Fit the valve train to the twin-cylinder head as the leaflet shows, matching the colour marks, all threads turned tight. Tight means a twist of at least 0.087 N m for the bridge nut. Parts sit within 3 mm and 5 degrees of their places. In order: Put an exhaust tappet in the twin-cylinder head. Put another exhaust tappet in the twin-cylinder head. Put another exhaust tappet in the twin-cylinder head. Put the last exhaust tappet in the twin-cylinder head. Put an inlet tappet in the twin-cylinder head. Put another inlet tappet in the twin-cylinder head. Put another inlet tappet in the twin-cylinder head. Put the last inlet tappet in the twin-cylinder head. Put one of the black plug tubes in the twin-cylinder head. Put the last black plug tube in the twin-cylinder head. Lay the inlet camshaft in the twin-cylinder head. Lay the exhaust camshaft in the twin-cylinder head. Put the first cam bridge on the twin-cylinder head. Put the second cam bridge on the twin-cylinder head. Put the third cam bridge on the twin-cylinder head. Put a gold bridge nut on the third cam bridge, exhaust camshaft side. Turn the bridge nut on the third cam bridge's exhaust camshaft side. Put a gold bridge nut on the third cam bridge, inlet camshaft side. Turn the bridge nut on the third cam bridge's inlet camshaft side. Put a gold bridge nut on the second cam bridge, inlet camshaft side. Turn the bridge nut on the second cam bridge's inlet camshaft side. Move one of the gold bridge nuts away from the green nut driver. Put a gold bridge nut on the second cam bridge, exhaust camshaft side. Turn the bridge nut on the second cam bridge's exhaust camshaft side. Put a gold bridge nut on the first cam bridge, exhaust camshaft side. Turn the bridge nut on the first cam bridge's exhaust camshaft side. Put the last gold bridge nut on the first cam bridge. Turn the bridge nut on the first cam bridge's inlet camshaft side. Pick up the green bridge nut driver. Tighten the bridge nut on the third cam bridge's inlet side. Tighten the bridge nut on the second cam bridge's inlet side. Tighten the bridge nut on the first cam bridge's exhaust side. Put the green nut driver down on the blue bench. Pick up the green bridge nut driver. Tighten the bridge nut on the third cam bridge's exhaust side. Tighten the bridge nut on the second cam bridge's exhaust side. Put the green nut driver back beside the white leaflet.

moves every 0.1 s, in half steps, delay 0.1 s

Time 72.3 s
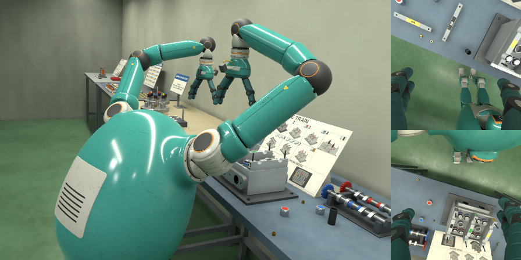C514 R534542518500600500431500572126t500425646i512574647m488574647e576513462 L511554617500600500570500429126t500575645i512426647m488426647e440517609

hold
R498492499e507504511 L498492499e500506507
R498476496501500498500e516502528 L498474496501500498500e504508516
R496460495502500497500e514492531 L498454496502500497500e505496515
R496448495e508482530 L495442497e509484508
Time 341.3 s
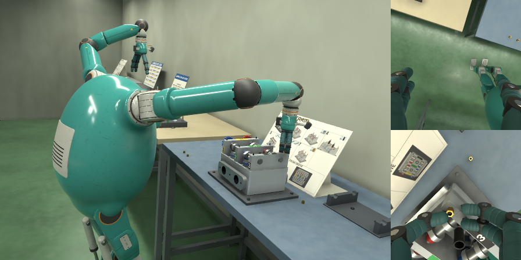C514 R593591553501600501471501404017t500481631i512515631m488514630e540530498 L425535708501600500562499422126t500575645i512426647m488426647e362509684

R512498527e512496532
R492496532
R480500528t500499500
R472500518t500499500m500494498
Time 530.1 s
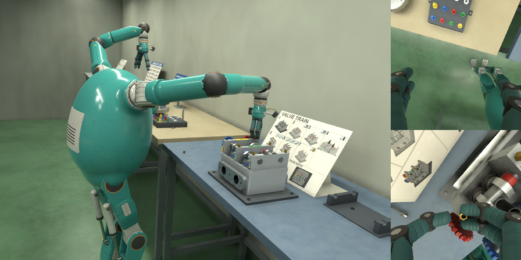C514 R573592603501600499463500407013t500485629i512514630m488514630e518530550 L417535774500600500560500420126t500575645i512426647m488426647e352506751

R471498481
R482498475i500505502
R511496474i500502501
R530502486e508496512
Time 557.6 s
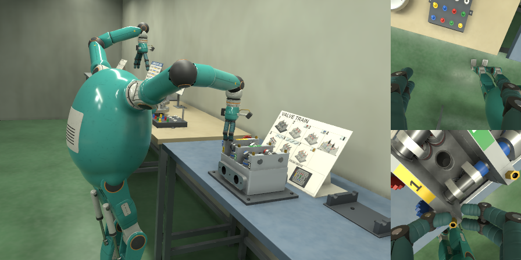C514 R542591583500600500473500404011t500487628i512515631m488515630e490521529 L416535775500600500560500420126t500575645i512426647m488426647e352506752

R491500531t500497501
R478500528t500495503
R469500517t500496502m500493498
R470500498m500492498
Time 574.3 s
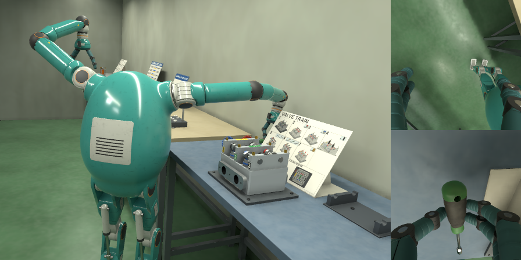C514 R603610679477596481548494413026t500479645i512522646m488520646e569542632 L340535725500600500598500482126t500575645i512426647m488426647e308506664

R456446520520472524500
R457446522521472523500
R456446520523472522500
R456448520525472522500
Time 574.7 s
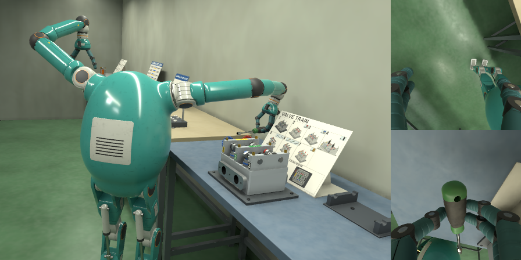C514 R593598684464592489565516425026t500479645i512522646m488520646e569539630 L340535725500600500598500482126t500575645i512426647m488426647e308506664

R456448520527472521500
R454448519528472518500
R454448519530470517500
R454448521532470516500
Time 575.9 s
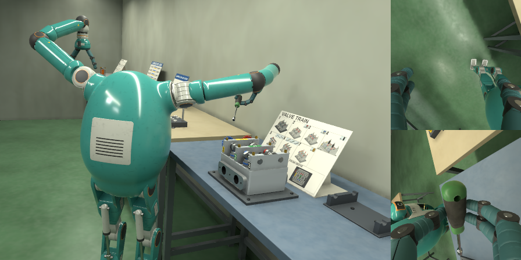C514 R562563698433573513575565515026t500479645i512522646m488520646e568531623 L340535725500600500598500482126t500575645i512426647m488426647e309506664

R453450523542466510500
R453450521542466510500
R453452521543466507500
R453450523543466507500
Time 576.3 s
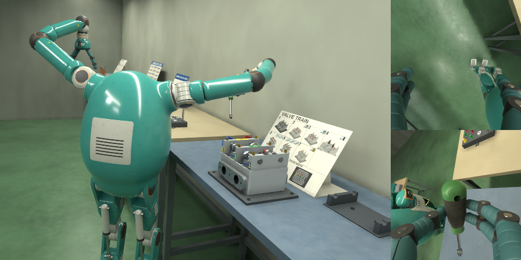C514 R551552703425564517561558553026t500479645i512522646m488520646e568531625 L340535725500600500598500482126t500575645i512426647m488426647e309506664

R453452523544466509500
R453452523545466508500
R452452524545468508500
R453454523544468509500
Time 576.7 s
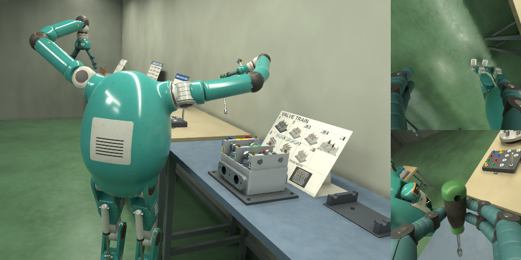C514 R540541708417554516540537584026t500479645i512522646m488520646e568532630 L340535725500600500598500482126t500575645i512426647m488426647e309506664

R459462521542470510500
R464470518537472510500e493506529
R473482514530476508500
R482492508522480505500
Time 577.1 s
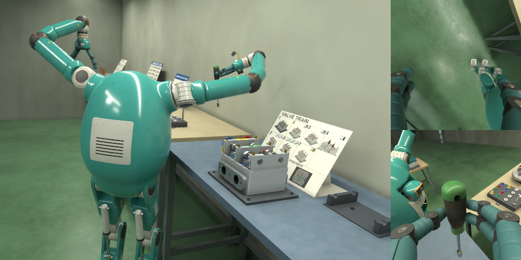C514 R531532712411543511517510598026t500479645i512522646m488520646e566534638 L340535725500600500598500482126t500575645i512426647m488426647e308506664

R491496504512488503500
R496500502503496501500
hold
hold
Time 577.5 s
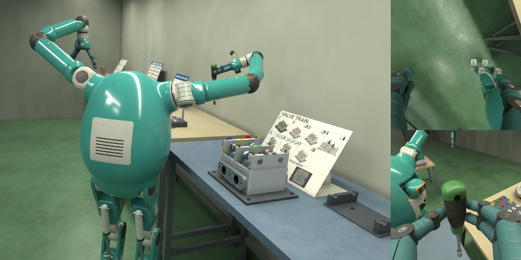C514 R528531714409540507507500600026t500479645i512522646m488520646e566535642 L340535725500600500598500482126t500575645i512426647m488426647e308507664

hold
B500500499
B496498494
B490495484
B482491472
B474488461
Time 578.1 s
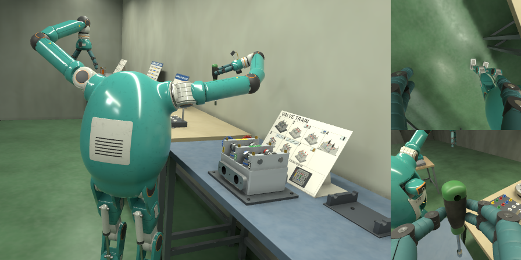C514 R530531710409540509509500600026t500479645i512522646m488520646e567536637 L343536726500600500598499480126t500575645i512426647m488426647e310507665

B467486451
B462484443
B458481436
Rm500478491 B454480430
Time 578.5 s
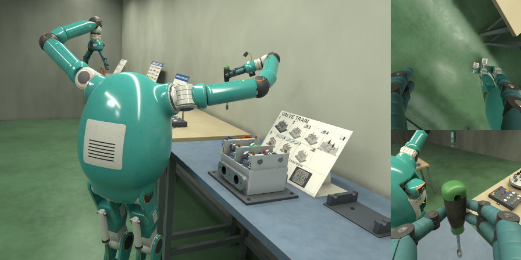C514 R545531680411540522524500597026t500479645i512522646m488520646e570535602 L362535722500600500594500466126t500575645i512426647m488426647e320506667

B451479426
B449479423
B449479423
R497498500 B450479425
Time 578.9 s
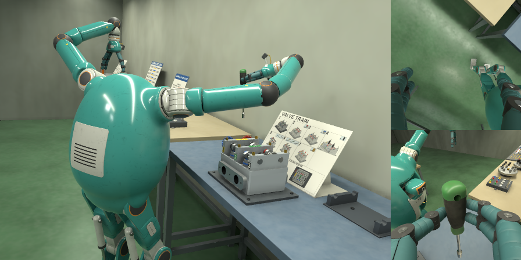C514 R560531629418540541545500589026t500479645i512522646m488520646e566535548 L390535712500600500584500446126t500575645i512426647m488426647e337506668

B453480428
B456481432
B460483439
B465485447
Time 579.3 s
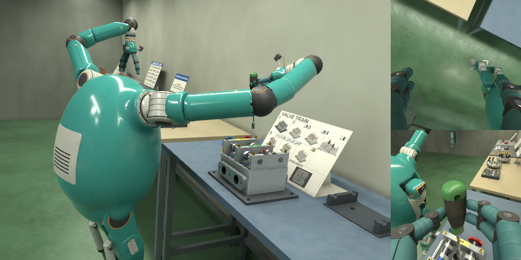C514 R562531577429540559564500577026t500479645i512522646m488520646e550535497 L415535696500600500570500428126t500575645i512426647m488426647e354506665

B472487456
B478489466
B485493477
B493497488
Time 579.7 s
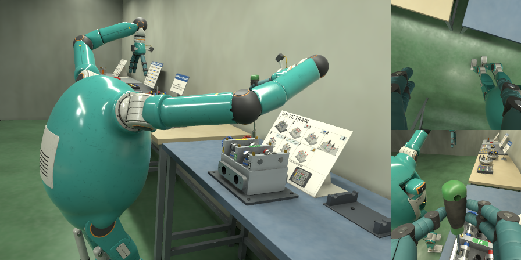C514 R556531545438540568574500567026t500479645i512522646m488520646e534535467 L428535683500600500559500419126t500575645i512426647m488426647e363506661

hold
hold
hold
hold
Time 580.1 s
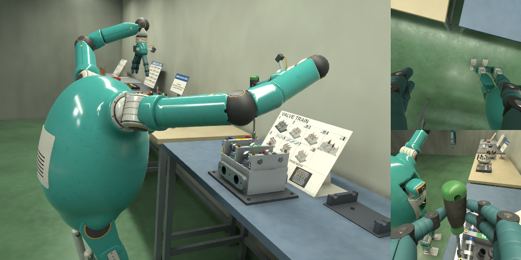C514 R556531541440540569575500566026t500479645i512522646m488520646e532536464 L430535682500600500557500418126t500575645i512426647m488426647e365507660

hold
hold
hold
hold
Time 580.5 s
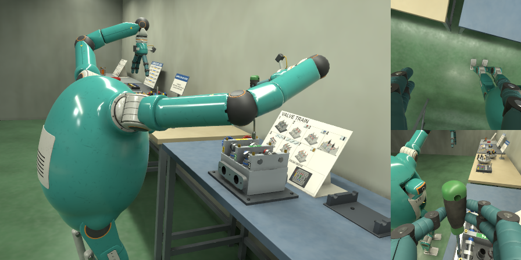C514 R556531541440540569575500566026t500479645i512522646m488520646e532535464 L430535681500600500557500418126t500575645i512426647m488426647e365507660

hold
hold
Re503508503
Re508520507
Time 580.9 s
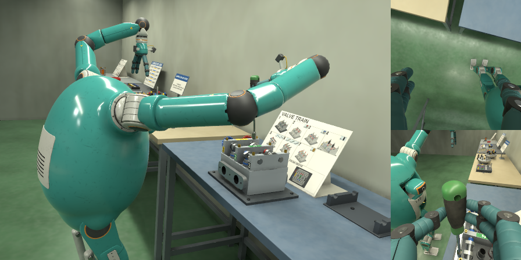C514 R556531541440540569575500566026t500479645i512522646m488520646e532535464 L430535681500600500557500418126t500575645i512426647m488426647e365507660

Re508526507
Re509530510
Re511530515
Re512530518
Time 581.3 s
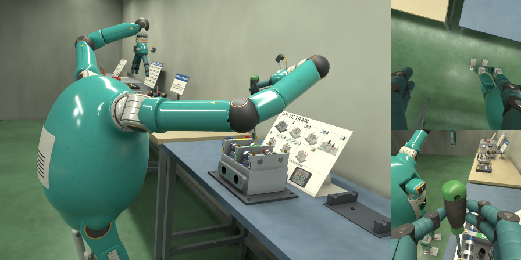C514 R556531541440540569575500566026t500479645i512522646m488520646e534541465 L430535682500600500557500418126t500575645i512426647m488426647e365507660

Re512532520
R499502502e513532522
Re511530526
Re513530528
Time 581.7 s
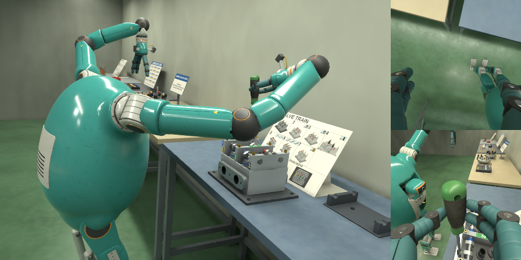C514 R556531541440540569576500566026t500479645i512522646m488520646e536548469 L430535682500600500557500418126t500575645i512426647m488426647e365507660

Re510528530
hold
R500498500
hold
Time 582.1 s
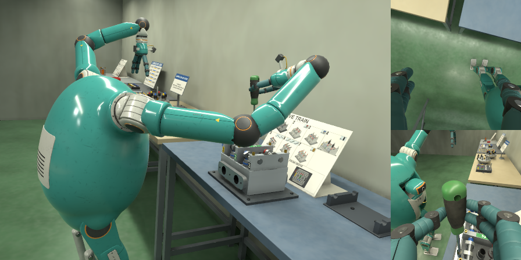C514 R556531541440539569576500566026t500479645i512522646m488520646e538553474 L430535682500600500557500418126t500575645i512426647m488426647e365506660

hold
R499510502498498499500
R499522504496498499500
R500530504496498499500
R501532503496498499500
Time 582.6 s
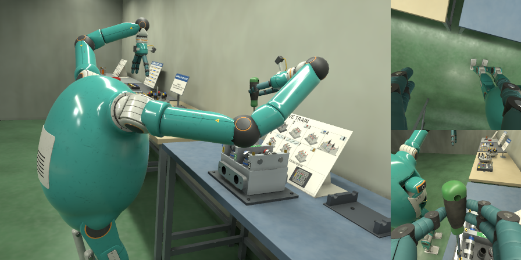C514 R556533541439541568575501566026t500479645i512522646m488520646e538554474 L430535682500600500557500418126t500575645i512426647m488426647e365506660

R501526503
R499518502499500497500
hold
hold
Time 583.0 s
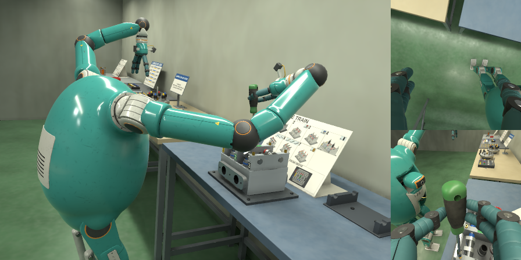C514 R556539542439543567574501567026t500479645i512522646m488520646e537557474 L430535682500600500557500418126t500575645i512426647m488426647e365506660

hold
R501496503500508500500
R500494504500516500500
R499502502500520500500
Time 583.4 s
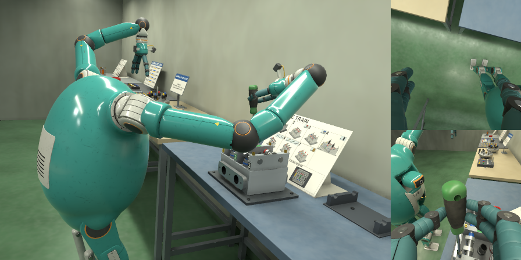C514 R556539542441543569576501565026t500479645i512522646m488520646e537557473 L430535682500600500557500418126t500575645i512426647m488426647e365506660

R501510503500520500500
R502508501500512500500
R500504500
hold
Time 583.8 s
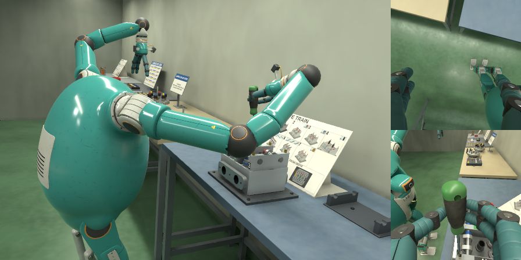C514 R556540543450543575584501555026t500479645i512522646m488520646e535559467 L430535681500600500557500418126t500575645i512426647m488426647e365506660

hold
R499506502
R497514503
R497514503
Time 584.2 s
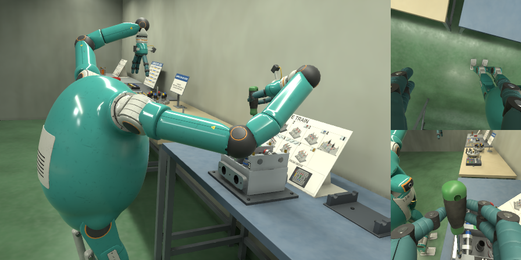C514 R556541543450543575584501555026t500479645i512522646m488520646e534560466 L430535682500600500557500418126t500575645i512426647m488426647e365506660

R499510502
R500506500
hold
hold
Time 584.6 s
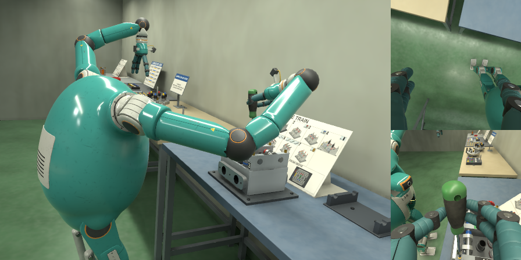C514 R556543543450543575584501555026t500479645i512522646m488520646e534561466 L430535682500600500557500418126t500575645i512426647m488426647e365506660

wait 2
R500502500
hold
R500504500
R501504498
R503502497
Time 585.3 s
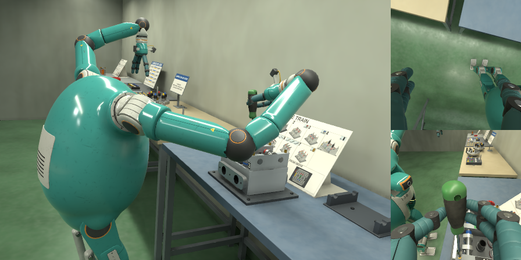C514 R556544543450543576584501555026t500479645i512522646m488520646e534561466 L430535682500600500557500418126t500575645i512426647m488426647e365506660

R504502495
R504502495
R505502493
R505500493
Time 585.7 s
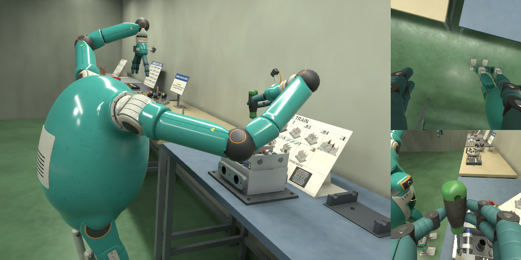C514 R556543543450543576584501555026t500479645i512522646m488520646e534561466 L430535682500600500557500418126t500575645i512426647m488426647e365506660

R505502493498504499500
R504502495498512499500
R501500496498522499500
R501500498500530500500
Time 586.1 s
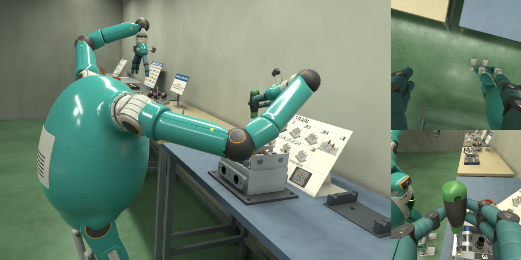C514 R557543542454543577586501551025t500479645i512522646m488520646e533561464 L430535682500600500557500418126t500575645i512426647m488426647e365506660

R501502498500534500500
R501500498500536500500
R500500500498536499500
R500500500498534499500
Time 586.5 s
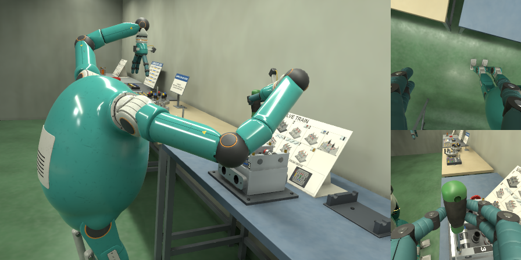C514 R558543541474543587596501528025t500479645i512521646m488520646e526562453 L430535682500600500557500418126t500575645i512426647m488426647e365506660

R502500501500534500500
R502500501500534500500
R500500500500534500500
R500500500500534500500
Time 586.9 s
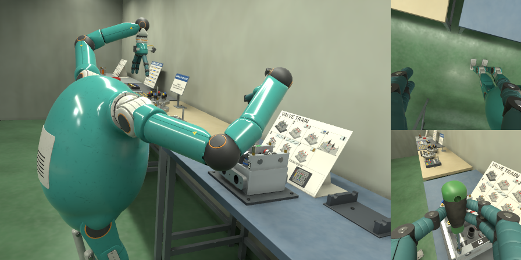C514 R559543541498543590600501502025t500479645i512521646m488520646e520561444 L430535682500600500557500418126t500575645i512426647m488426647e365506660

R500500500500534500500
R500500500500534500500
R500500500500536500500
R500500500498534499500
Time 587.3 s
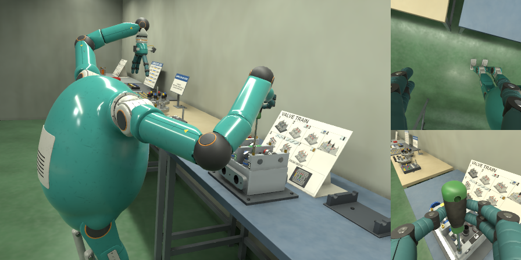C514 R559543541521543588597501476025t500479645i512521646m488520646e514558437 L430535682500600500557500418126t500575645i512426647m488426647e365506660

R500502500498534499500
R502502501500534500500
R502500501500536500500
R501500498500536500500
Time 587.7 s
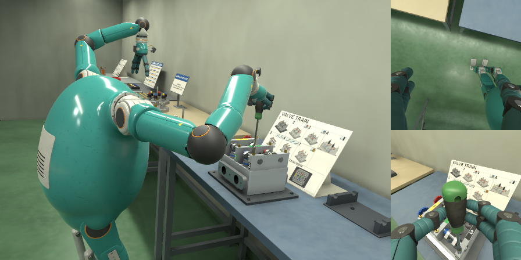C514 R560543541543543579588501452025t500479645i512522646m488520646e510553434 L430535682500600500557500418126t500575645i512426647m488426647e365506660

R501502498500536500500
R500502500500536500500
R500500500500534500500
R500500500500536500500m500477490
